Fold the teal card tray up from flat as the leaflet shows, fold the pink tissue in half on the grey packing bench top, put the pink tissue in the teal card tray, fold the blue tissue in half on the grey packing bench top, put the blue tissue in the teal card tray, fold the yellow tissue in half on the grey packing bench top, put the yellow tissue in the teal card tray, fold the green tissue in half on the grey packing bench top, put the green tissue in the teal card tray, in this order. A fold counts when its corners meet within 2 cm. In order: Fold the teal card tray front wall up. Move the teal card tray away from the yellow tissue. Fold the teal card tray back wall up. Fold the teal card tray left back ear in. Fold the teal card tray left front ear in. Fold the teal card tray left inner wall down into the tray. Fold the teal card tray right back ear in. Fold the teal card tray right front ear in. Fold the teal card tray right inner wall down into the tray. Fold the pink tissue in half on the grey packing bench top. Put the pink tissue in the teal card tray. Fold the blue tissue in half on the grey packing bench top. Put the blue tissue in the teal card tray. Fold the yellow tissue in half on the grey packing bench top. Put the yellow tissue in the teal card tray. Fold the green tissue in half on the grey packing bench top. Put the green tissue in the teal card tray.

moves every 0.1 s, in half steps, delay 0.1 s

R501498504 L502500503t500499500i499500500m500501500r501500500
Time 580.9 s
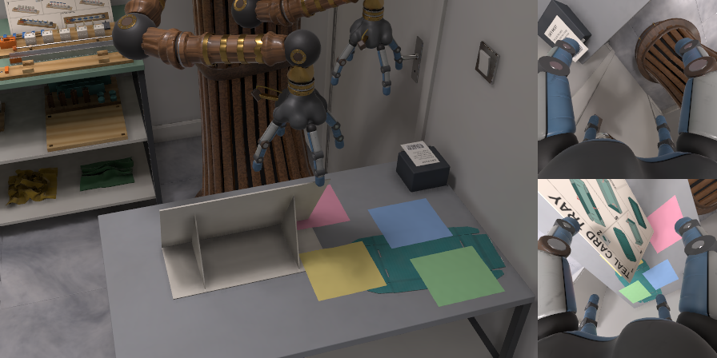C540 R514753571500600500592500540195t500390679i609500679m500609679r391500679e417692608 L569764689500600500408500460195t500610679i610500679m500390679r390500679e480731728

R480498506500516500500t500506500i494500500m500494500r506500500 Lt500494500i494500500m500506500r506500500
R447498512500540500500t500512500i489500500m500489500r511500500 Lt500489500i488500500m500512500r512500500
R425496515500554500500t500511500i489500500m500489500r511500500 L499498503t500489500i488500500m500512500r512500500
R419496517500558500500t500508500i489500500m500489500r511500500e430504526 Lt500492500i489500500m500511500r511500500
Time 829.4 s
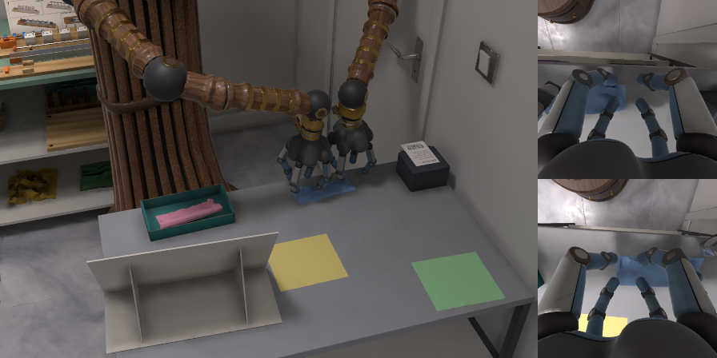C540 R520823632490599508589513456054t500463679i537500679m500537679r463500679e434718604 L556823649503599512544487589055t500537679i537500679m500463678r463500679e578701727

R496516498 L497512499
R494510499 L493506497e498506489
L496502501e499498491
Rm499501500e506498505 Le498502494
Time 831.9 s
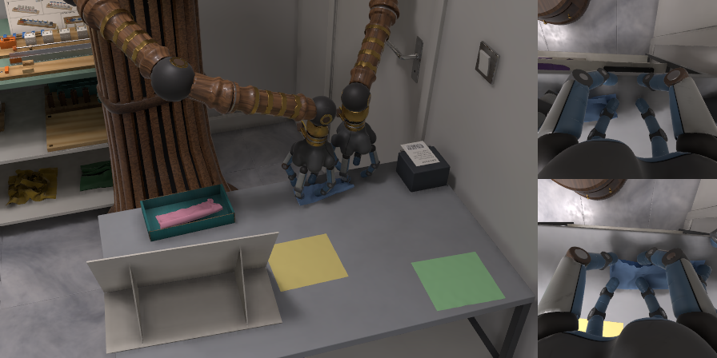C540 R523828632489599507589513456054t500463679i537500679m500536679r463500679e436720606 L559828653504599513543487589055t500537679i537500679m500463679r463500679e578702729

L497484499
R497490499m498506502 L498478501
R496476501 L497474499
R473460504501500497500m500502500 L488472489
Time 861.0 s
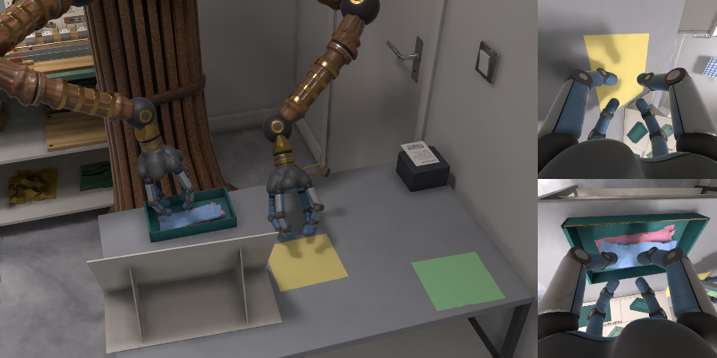C540 R430815599526596485583470453055t500463679i537500679m500537679r463500679e329691581 L515819573520571432582450472055t500537679i537500679m500463679r463500679e558708684

R499500503
hold
Rt500504500i498500500m500497500r503500500 L500502500
R498500504502500503500t500509500i492500500m500491500r508500500 L503520491
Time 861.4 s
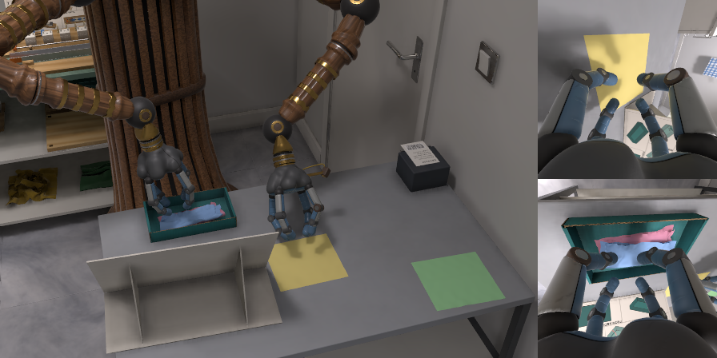C540 R430815599526596485583471452055t500463679i537500679m500537679r463500679e329691581 L515819573520571432582450472055t500537679i537500679m500463679r463500679e558708684

R498500504506500505500t500513500i488500500m500488500r512500500 L504538481
R498502504507500507500t500513500i488500500m500487500r512500500 L503534486
R496502505507500507500t500512500i488500500m500487500r513500500 L501518497
R495500506506500505500t500506500i489500500m500494500r508500500 L499506503
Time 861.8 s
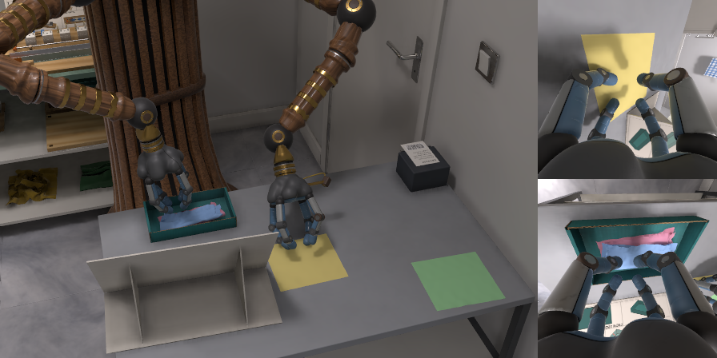C540 R430815599522597489584475451031t500476679i527500679m500526679r474500679e332689581 L516825570520571433582450472055t500537679i537500679m500463679r463500679e556713682

R496500505505500507500t500504499i494500499m500493499r506500499
R496502505506500508500t500503499 L502502506m502498500
R496502505507500507500t500506497i495500496m500492496r507500496 L502502511500502500500i502498501
R496502505507500507500t500501499i499500499m500498499r502500499 L502500520500504500500i503498501
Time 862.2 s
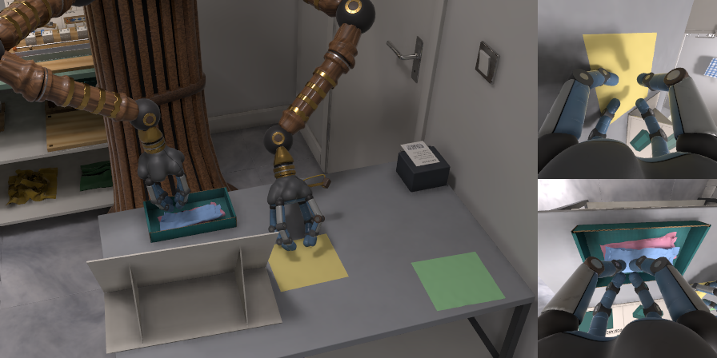C540 R428816600517598493585481450014t500484679i517500678m500517679r482500679e335687580 L516826570520571432582450472053t500537679i535501678m498465678r463500679e556714682

R496500505506500505500t500502499i495500498m500495498r505500498 L502500528500506500500m503496501
R497500507506498505500t500504498i492500497m500493497r507500497 L502500530500506500500i505498502m503496502
R497502507507498507500t500506497i491500495m500491495r509500495e524490496 L504500531500506500500m503496502
R496502505506500508500i493500496r507500496 L503502529500506500500i505498502m503496502
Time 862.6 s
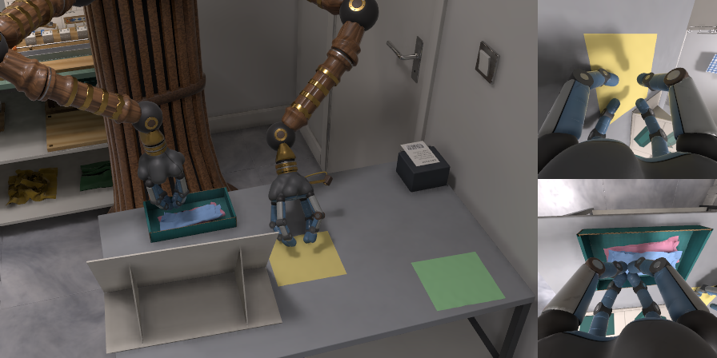C540 R427817601513599498586488450005t500487677i513500676m500512677r487500676e338685579 L516826574517571432581450469053t500537679i535501678m499464678r463500679e559713685

R498502504505500507500t500496502i504500503m500505503r496500503 L503502529500506500500
R499512503m500505503 L503502529500506500500i505497501
R499522503501500502500 L503502529500506500500m503495501
R499522503e512520497 L502502530500506500500i505497501
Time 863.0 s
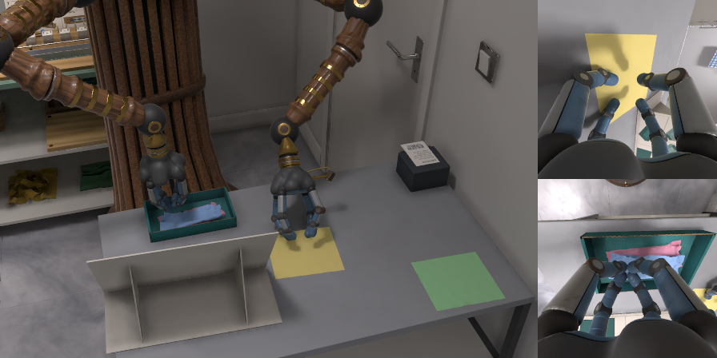C540 R427818602509600502586493450009t500485678i514500678m500514678r486500678e341684579 L517826580514571431579450465054t500537679i536501679m499464679r463500679e562712690

R498520501e512512497 L503502529500506500500
R496518501e506512498 L504504531500506500500i505498502m503496502
R491518501 L503504532500506500500
R488518501 L502502530500506500500e510498518
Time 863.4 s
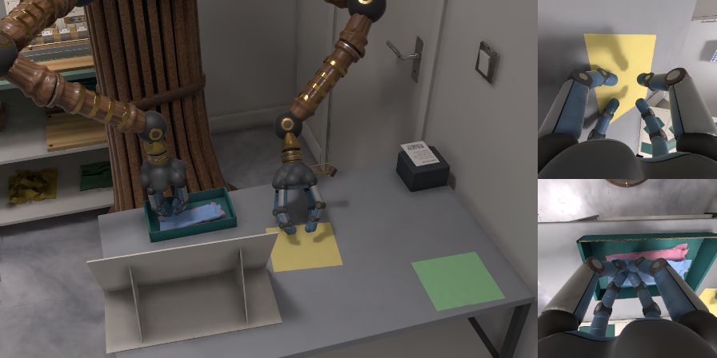C540 R426823602508600502586494450011t500484679i515500679m500515679r485500679e342688578 L517826585511571430578450462055t500537679i536500678m499463678r463500679e565712695

R487516499 L502502530500504500500i506497502m504495502e509496516
R488514496e485520503 L503504529500504500500e509498516
R489512498e481528504 L502504530500504500500m504495501
R492506498e482528505 L502504530500504500500
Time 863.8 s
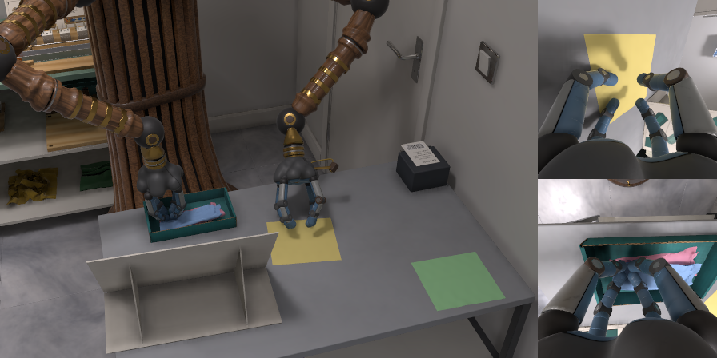C540 R424827601508600502586494450011t500484679i515500679m500515679r485500679e340691578 L517826591509570430576450459054t500537679i537500679m500463679r463500679e567711699

R496502501e483522504 L502504530
R497502502e489514502 L500504532501504502500
R498498501e498508501 L500504532
R501488502 L502504530500502500500i506497501
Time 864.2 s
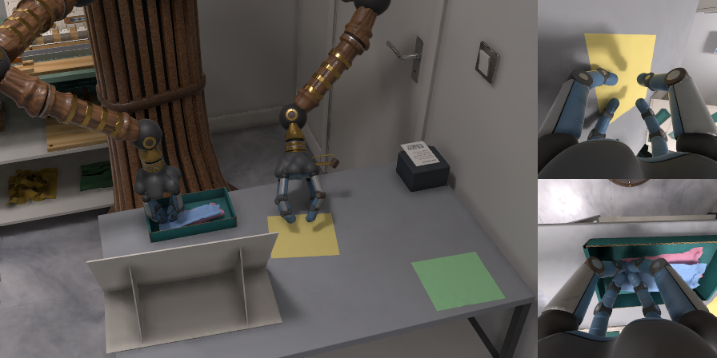C540 R422828601508600502586494450011t500484679i515500679m500515679r485500679e336695580 L518826597507571429575450457054t500537679i537500679m500463679r463500679e570710704

R502478503 L500504532
R505462504 L500504532
R507452503t500497500i503500500m500503500r497500500 L500504532500502500500m503494502
R508452504t500491500i509500500m500509500r491500500e509460499 L498504533
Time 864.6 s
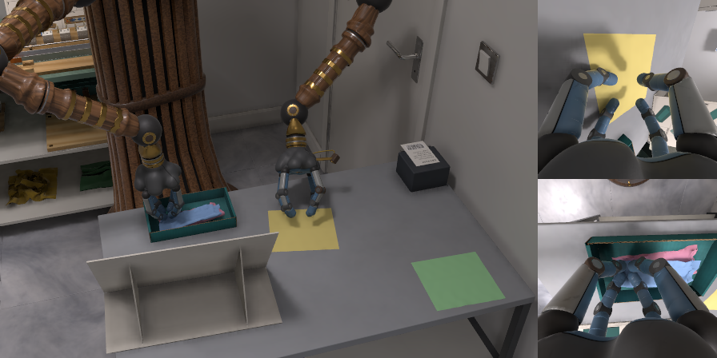C540 R423824601509600502586493450011t500484679i515500679m500515679r484500679e335692580 L518826602506570429575450456054t500537679i538500678m500463679r463500679e572710709

R511456505t500486500i514500500m500514500r486500500e506464498 L500504532
R512458506t500484500i517500500m500517500r483500500e507474500 L499504530
R511462505t500487501i514500501m500515501r486500501e507476500 L499504530i504496502
R507476503i509500501e504484499 L497504531
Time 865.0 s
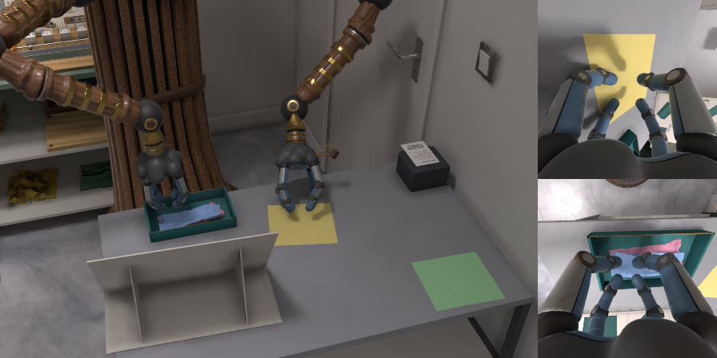C540 R425814601508600502586494450038t500470679i528500678m500528678r472500678e336685580 L518826608505570429574450456055t500537679i538500678m500463679r463500679e573711713

Rt500497500m500504500r496500500e502496499 L497504531500498500500
L497504531
R498500501 L499504530502498499500
L499504530502496499500
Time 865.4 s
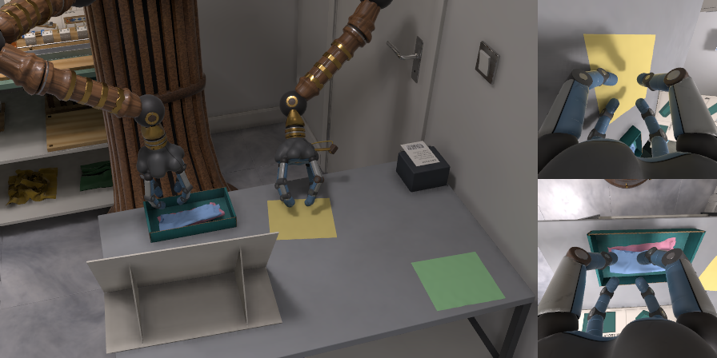C540 R426811602508600502586494450054t500463679i537500679m500537679r463500679e336683580 L517826614506570429575450457055t500537679i537500679m500463679r463500679e574712718

L497504531i505497502
L497504531501496502500
L499504530
L496504529500496500500
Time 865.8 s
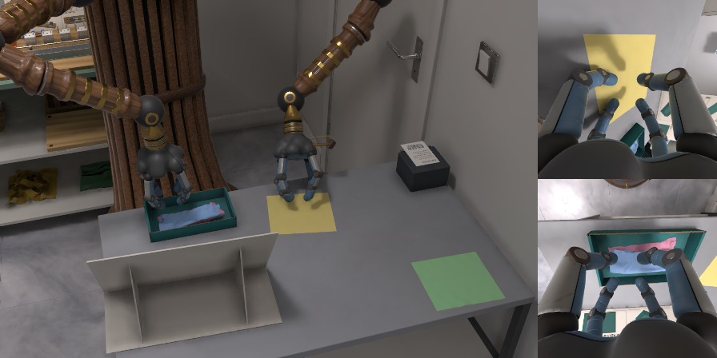C540 R426811602508600502586494450054t500463679i537500679m500537679r463500679e336683580 L517826619508571430576450458055t500537679i537500679m500463679r463500679e575712721

L496504529500494500500
L498504528500494500500
L496504529500494500500
L496504529500494500500i506497502
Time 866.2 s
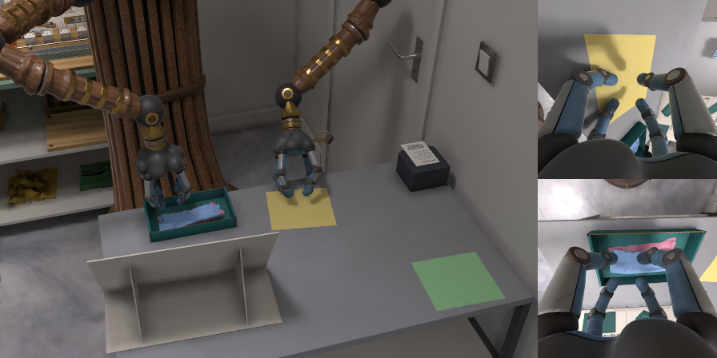C540 R426811602508600502586494450054t500463679i537500679m500537679r463500679e336683580 L517826625510571430577450461055t500537679i537500679m500463679r463500679e576714726

L496504529500494500500
L496504529500494500500
L496504529500494500500
L498504528500494500500
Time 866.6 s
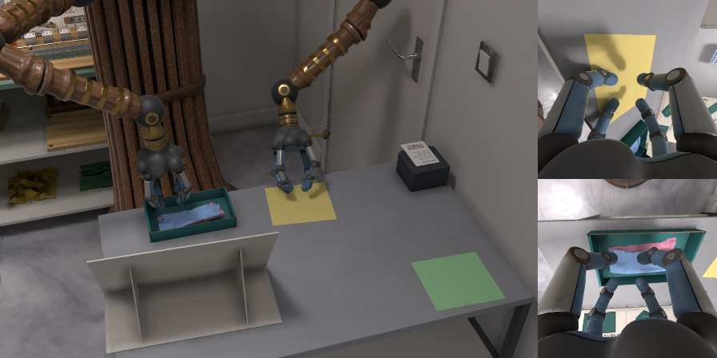C540 R426811602508600502586494450054t500463679i537500679m500537679r463500679e336683580 L516826630513571430579450464055t500537679i537500679m500463679r463500679e576717730

L498504528500494500500i506497501
L496504529502494499500
L496504529502494499500
L496504529500494500500
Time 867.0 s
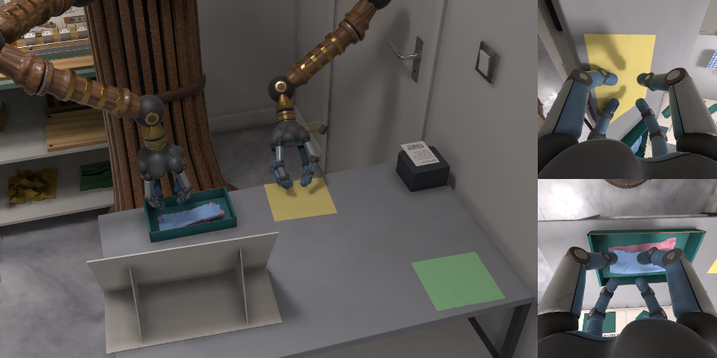C540 R426811602508600502586494450054t500463679i537500679m500537679r463500679e336683580 L516826636516571431580450468055t500537679i537500679m500463679r463500679e576719733

L498504528500494500500
L499504523
L499504516500498500500
L498504511500498500500
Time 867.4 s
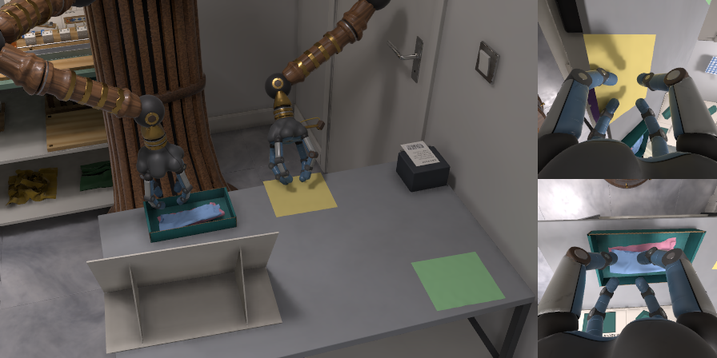C540 R426811602508600502586494450054t500463679i537500679m500537679r463500679e336683580 L515826640518571432581450470055t500537679i537500679m500463679r463500679e576721737

Lm504495502
hold
Li506497502
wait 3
Li505497502
hold
Lm505494501
hold
R505498504 L499502503
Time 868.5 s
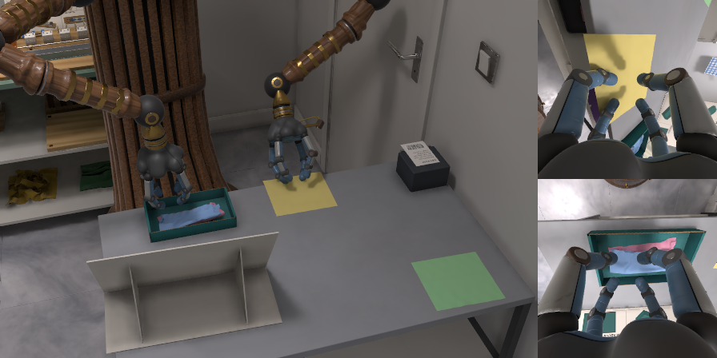C540 R426811602508600502586494450054t500463679i537500679m500537679r463500679e336683580 L515826641519570432582450471055t500537679i537500679m500463679r463500679e576722738

R531498525501500502500 L499492503
R562498547502500503500e581520483 L501482504502494503500i505497502
R576498557502500506500e601518481 L505472507509472513500i502499501m501497501
R577498559502498506500e602520486 L511468509517446522500i497502499m497503500
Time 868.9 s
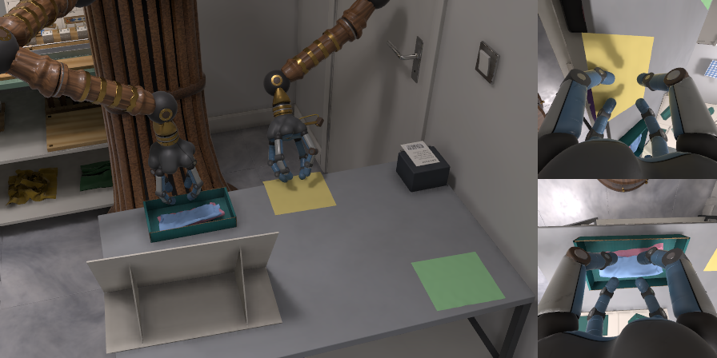C540 R435811608507600503586496450054t500463679i537500679m500537679r463500679e344685578 L516823642520572434584452474060t500537679i542497681m504458680r463500679e576720738

R576500557502498506500e601526491 L516474513521434527500i496503498m496505499
R575500556502500506500e600526497 L520484515522432529500i496502498
R576502557502500503500e599526503 L524492517522432529500e495518496
R575504556502500503500e598526508 L525496519524432527500e491532497
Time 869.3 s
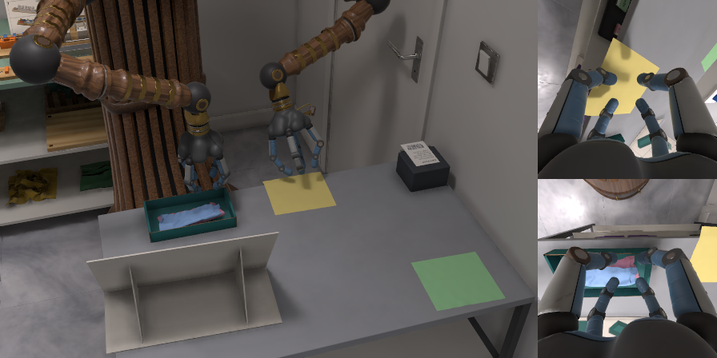C540 R452811620502600505587501450054t500463679i537500679m500537679r463500679e366690576 L520819645530586459595473512056t500537679i538500679m501462679r463500679e575725737

R576506554503500505500e598528513 L526500521524432527500e488544503
R577506552501498504500e597530518 L528502520522432529500
R576510550501498504500e595526522 L530502518522432529500
R577514549502500503500e591532527 L528504520522432529500
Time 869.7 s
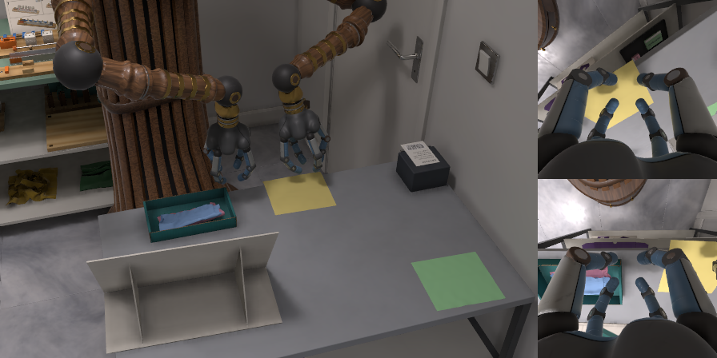C540 R469813632498600506587505451055t500463679i537500679m500537679r463500679e388695578 L526820650523597488582487556055t500537679i538500679m500462679r463500679e573732739

R578518546502500503500e590534533 L528506520522434529500
R577522544502500503500e585536536 L529504517521438527500
R576532540502500503500e583538540 L515504511514462517500
R569534533502500503500
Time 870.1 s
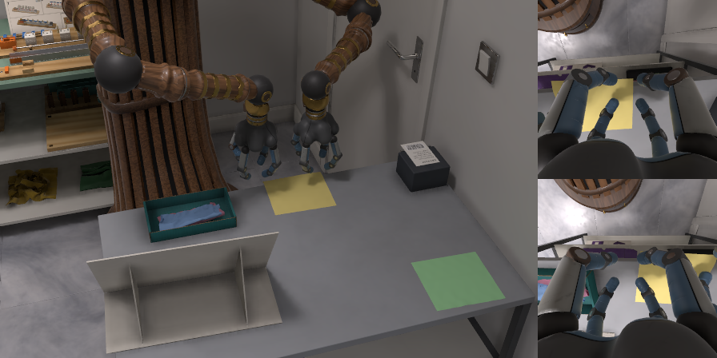C540 R484817640494600508587509451055t500463679i537500679m500537679r463500679e408702585 L531821655505600509553490584055t500537679i538500679m500462679r463500679e570740743

R541520518 L498498501502498499500
R511506505
hold
R496498501
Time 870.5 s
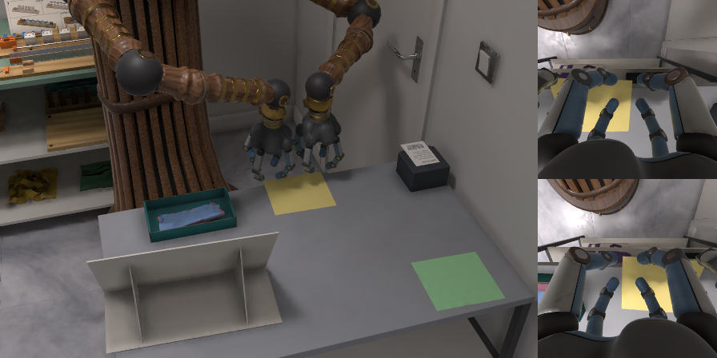C540 R494822645492599509586512451055t500463679i537500679m500537679r463500679e419707591 L532822655502599512548489587055t500537679i538500679m500462679r463500679e569741743

hold
hold
hold
R496500498
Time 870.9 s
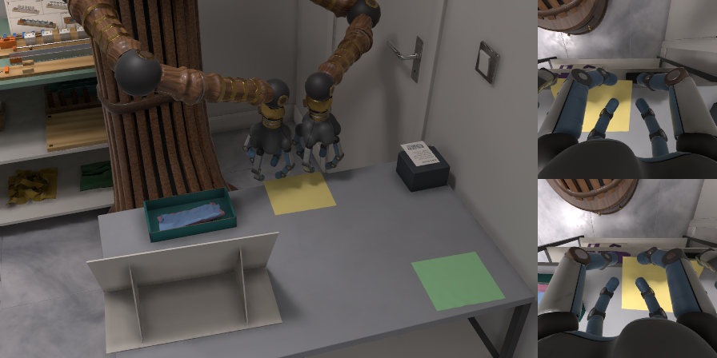C540 R494822645492599509586511451055t500463679i537500679m500537679r463500679e418707591 L532822655502599512548489587055t500537679i538500679m500462679r463500679e569741743

hold
R497498499
hold
hold
R496524508479498490500 L499524506476502497500e501500550
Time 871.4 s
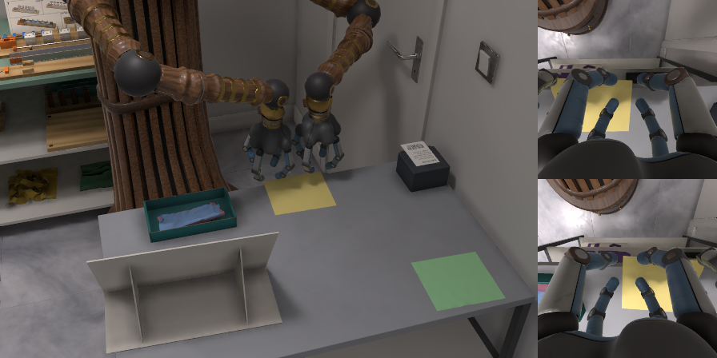C540 R494822644492599509586511451055t500463679i537500679m500537679r463500679e418707591 L532822655502599512548489587055t500537679i538500679m500462679r463500679e569741743

R494548516458498481500 L498548511453502496500e488520613
R494546523448498477500 L499546516444500492500e475528636
R494530519446498479500 L496528512442500489500e480502623
R495518513446498481500 L492518510442502486500e474500617
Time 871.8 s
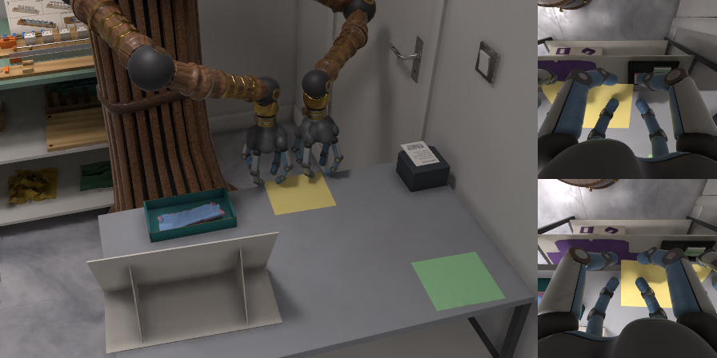C540 R494829646503599484587490452055t500463679i537500679m500537679r463500679e427705596 L533830656505599485549510587055t500537679i538500679m500462679r463500679e567744762

R496516508445500484500 L493514507444502485500e447530624
R496514505448500485500 L493512505447500486500e426552621
R498514504450500483500 L495512503449500486500e426544601
R497514502451500485500t500503500i497500500m500498500r502500500 L497512502451500485500t500497500i498500500m500503500r503500500e430536585
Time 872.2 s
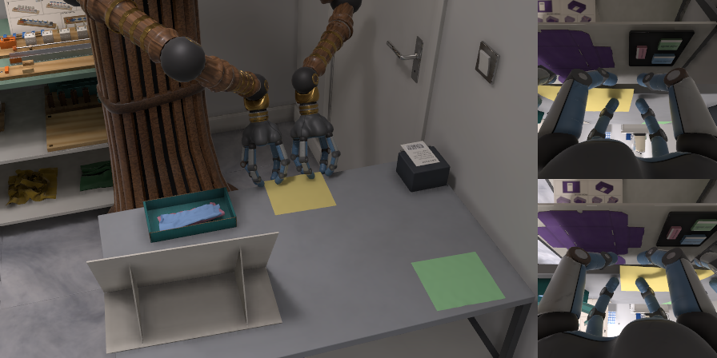C540 R494833646513587452585465460055t500463679i537500679m500537679r463500679e444709611 L532833656514586451552536578055t500537679i538500679m500462679r463500679e557749787

R498512501452500487500t500508500i491500500m500492500r508500500 L497510499452500487500t500492500i492500500m500509500r508500500e423540575
R499508498455500487500t500512500i487500500m500489500r512500500 L495508496455500487500t500488500i489500500m500512500r512500500e411550568
R498504501463500489500t500512500i487500499m500488500r512500500 L493506500464500491500t500488500i488500500m500513500r512500500e417546552
R498502504475500493500t500512500i486500499m500488500r498500500 L492502503477500494500t500488500i488500500m500513500r513500500
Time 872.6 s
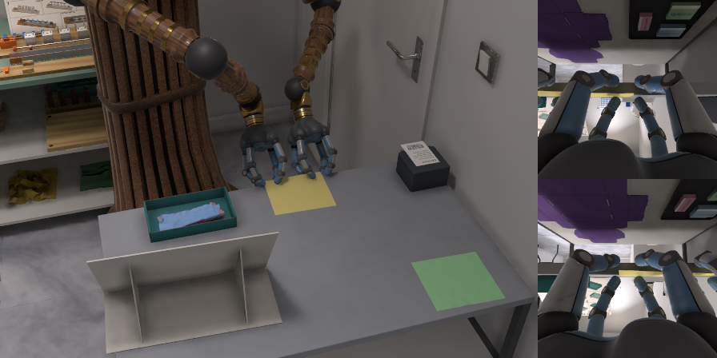C540 R494834645522560423579443478041t500471679i530500680m500531679r469500679e456719629 L533834655522559423557557560040t500529679i531500679m500470679r469500679e541758804

R498500504488500496500t500512500i487500500m500502500 L495498503488500496500t500488500i487500500m500500499r500500499e471514518
R498498504t500502499i497500498m501495498r507500498 L496496501t500494499i486499499
R499496503t500503497i494500495m501489495r517500496 L496496498t500493499i491499498r496501499e517492493
R499494503t500504497i494500495m500486495r519500495 L498494497t500498499i495498497m500503499r502500500e520488491
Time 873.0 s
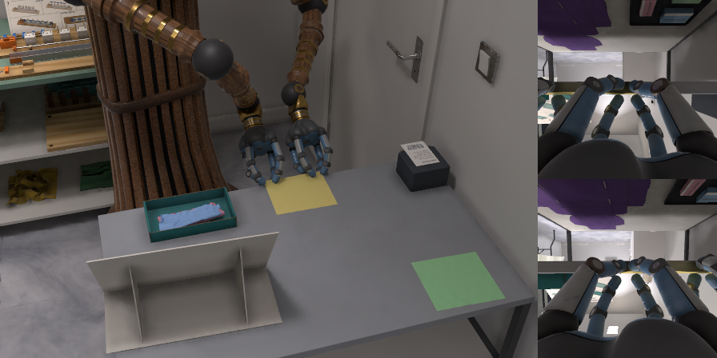C540 R495834646524550417577438485022t500484679i516500679m500525679r471500679e458724636 L532834656524550417558561553022t500516679i521502681m500475679r475500679e533761809

Rt500503498i496500498m500491497r510500497 L499494498t500496498i491498494m500509497r508500498e518488490
R498496504i498500500 L496492498t500494496i489498493m500513495r512500495e516490491
Rr503499499 L496494501t500493496i489499494m500512495r511500495e517492493
R498498504m501498499 Lm500507497e513492494
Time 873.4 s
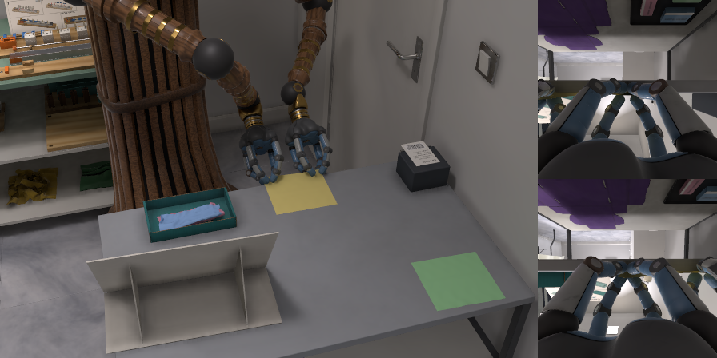C540 R495833646524550417577438485009t500486676i512500675m499515676r485501676e459723636 L531834656524550417558561553014t500513678i514501677m500479677r479500678e538759807

Rt500501500i499500499m501498499r502500499 Lt500498499i495501498m500502499r502500499
Rt500499501i502500501m501501500r498500501 Lt500500501i499501500m501498501r498500501
Lt500501501i500500501m501497502r497500502
Lm501498501
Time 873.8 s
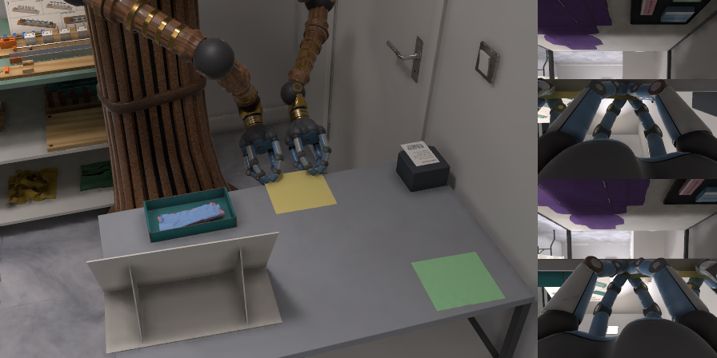C540 R495833646523550417577439485009t500485676i512500675m500514676r487500675e459723636 L531833656524550417558561553007t500511677i511500676m499485675r484500675e539757807

Rt500501500i499500500m500499500r500499500 Lt500498499i498500499m500500501r500501500
R497496499t500500501i500501500m500500501 L497496499i496500498m500502499r502500499e511494495
R496496501 Lt500496498i495501497m500504498r504500498e514490493
Rm500499500r501501500 Lt500496498i493501497m500505498r505500498
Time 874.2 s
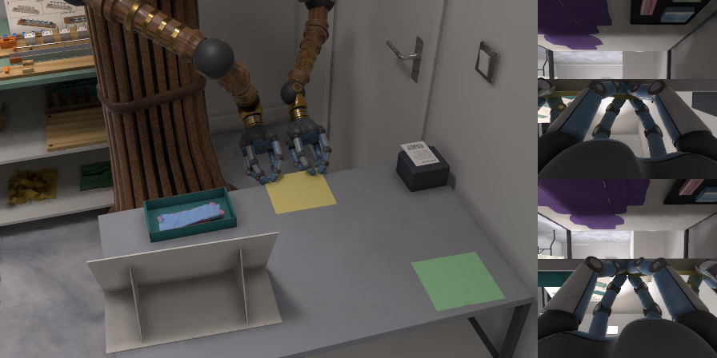C540 R495833646524550417577439485010t500485677i513500676m500515676r485500676e459723636 L531833656524550417558561553009t500511677i512499677m500483677r482500676e540757807

Rt500502499i498500499m500497499r502501499 Lt500501502i501501503m500498503r497500504
Rt500500501i503500503m500503502r496500503 Lm500499503r503500504
Rt500503501i500500503m500499502r499500503 Lt500501501i501500502m501501502r500500502
Ri499500502 Lm500504501r505500500e508496494
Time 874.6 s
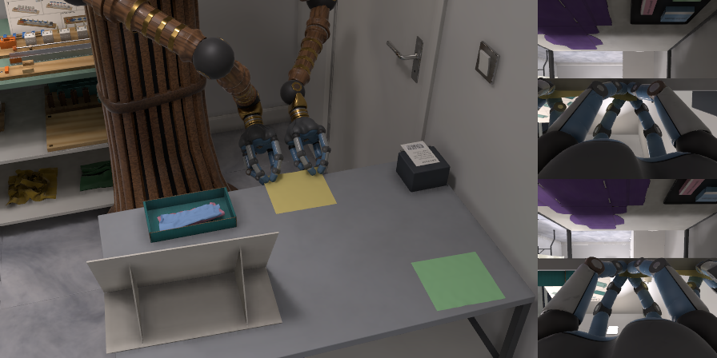C540 R495833647524550417577439485010t500486678i513500677m500515677r486500676e459723636 L531833656524550417558561553010t500512679i512500679m500483678r483500679e541756806

Rm500496500r504500500 L499498498t500498499i499500499m500501499r502500499
R498498501t500502499i495500498m500496498r504500498 Lt500495498i494500497m500505497r506500497e510494493
R497496502t500505498i491500496m500493496r508500496 L498498501t500491495i489500494m500508494r510500494
R497496502i493500496r507500496 L498496501t500493496i490500495m500507496
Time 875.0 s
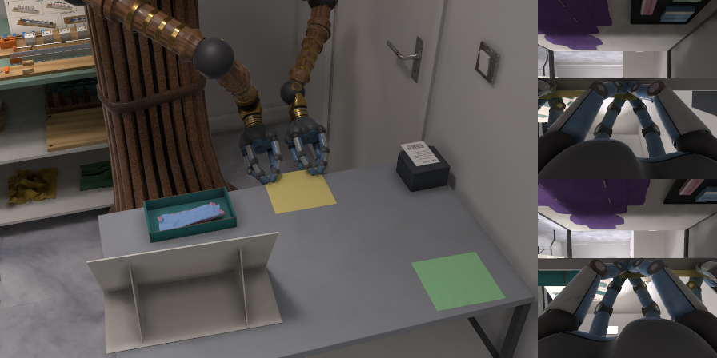C540 R495833646524550417577439485007t500488679i513500679m500514679r485500679e459723636 L531833656523550417558561553008t500512679i512500679m500485679r486499679e542755805

R497494502t500503498i495500497m501496498r505499497 L498494501i492500496r508502496
Lm501505497
R497496502 L498496501i492500496m501506497
Rt500503499m501495498r506499498 Lt500496499i495500498m501503499r505502498
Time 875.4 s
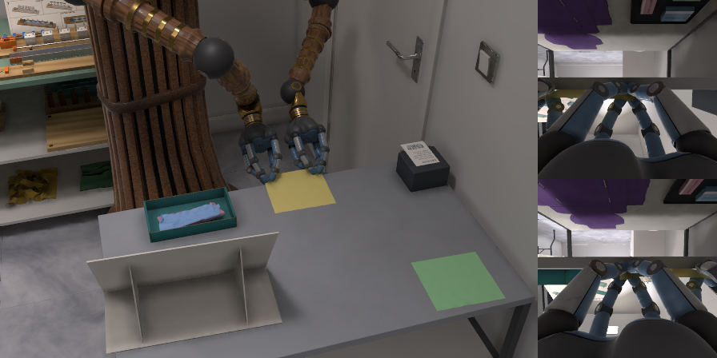C540 R494832647524550417577439485005t500489678i512500678m499513678r486501678e459722636 L531832656524550417558561553005t500511678i511500678m499486677r487498678e543755805

Ri494500497r506499497 Lt500497498i496500498m501502499r503502498
Rt500504498m501495497 L498498501t500497498
Lt500496498
hold
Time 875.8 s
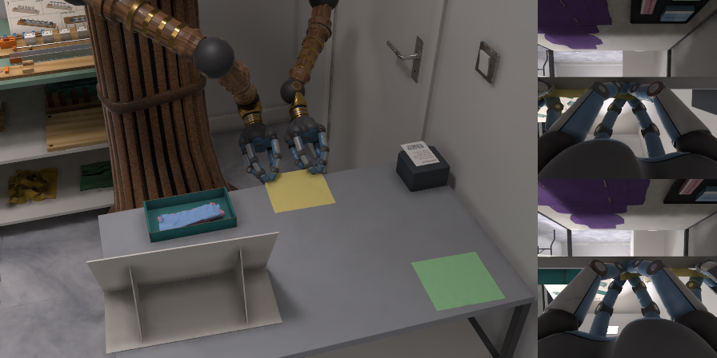C540 R494832647524550417577439485004t500489678i512499678m499513678r487501678e459722636 L531832656524550417558561553006t500511679i510500678m499486678r487498678e543754805

hold
Rt500504498i493500497m501494497r506498497
Ri493500496r507498496
Rt500505498i492500496m502493497 L496498501e493506505
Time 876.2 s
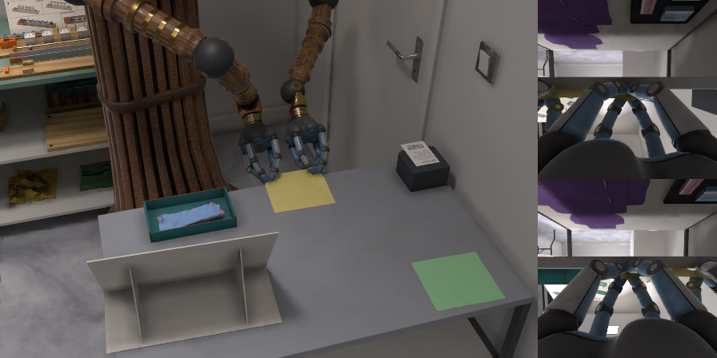C540 R494832647524550417577439485004t500489678i512500678m498513678r487502678e459722636 L531832656524550417558561553006t500511679i510500678m499486678r487498678e542754805

Le493506505
R496498501
Rt500504498i493501497m502494497r507498497
Rt500503498i495501497m501495497r505498497
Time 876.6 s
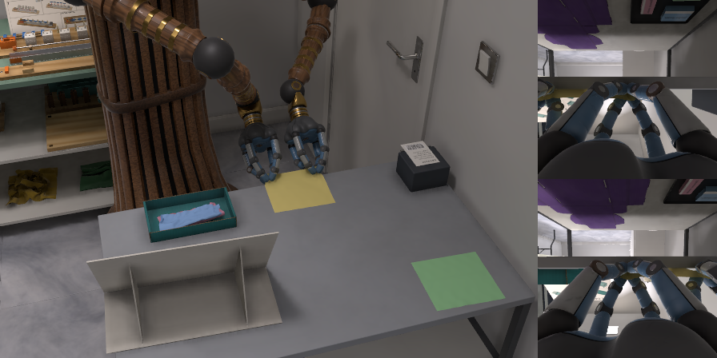C540 R494832647524550417577439485003t500490678i511499678m499512678r487502678e459722636 L531832656524550417558561553006t500511679i510500678m499486678r487498678e541755806

Rt500502499i496501498m501496498r504498498
Rm501497498
R499484498507500503500 L498484501508500502500t500497498
R499466496519500506500t500502499i497501499m501497499r503499499 L498464501519500506500
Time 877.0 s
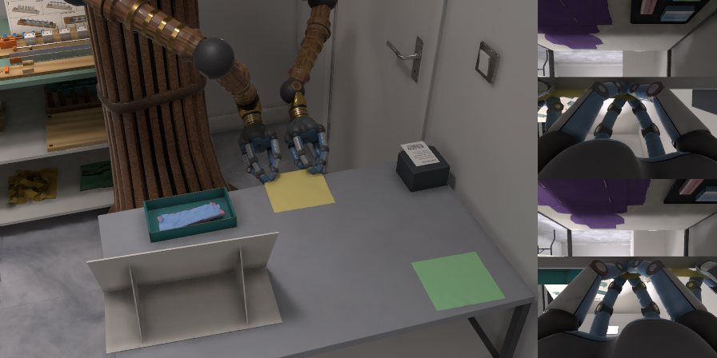C540 R494832647524550417577439485004t500489679i511499679m499513678r487502678e459722636 L531832656524550417558561553006t500511679i510500678m499486678r487498678e541755806

R499452498532500507500m501497499e475432432 L498452504530500508500
R496446505540500512500m501498499e464426423 L494448509540500512500
R494442512543500514500t500501499i497500498r502499499e452424416 L492442513544500511500t500496498i495500497m501504498r505502498
R493440515542500512500i498500498m501498499e445434419 L492438513544500511500t500495497i493500496m501505497r507502497
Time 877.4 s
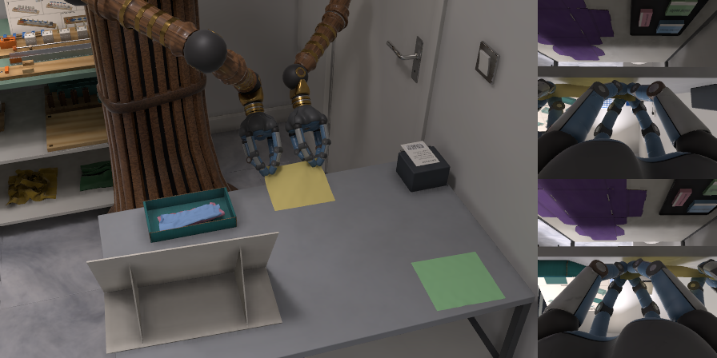C540 R494824648520567429581448473005t500489679i512500679m499513679r486501679e453710622 L531824658520567429555553565006t500511679i510500678m499486678r487498678e562736792

R494438516542500512500e438444424 L491436516544502511500t500494497i492500496m501506497r508502496
R493434515541500511500i497500499e435448430 L491434516542502512500
R493432515541500511500t500504498i494500497m501495497r505499497e434450436 L493430515541500511500i493500496
R495432511538500510500t500505498i492500497m501493497r507499497e435456445 L494430509538500510500r506503497e517406433
